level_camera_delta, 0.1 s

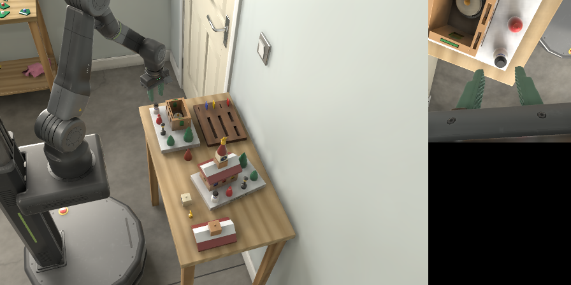R -153 1151 1186, 0 100 0, -69 0 -72, 39. Base. Camera 1273, 6 77 64, 100 -7 0

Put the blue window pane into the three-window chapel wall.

R519463503500507500479 B500500500
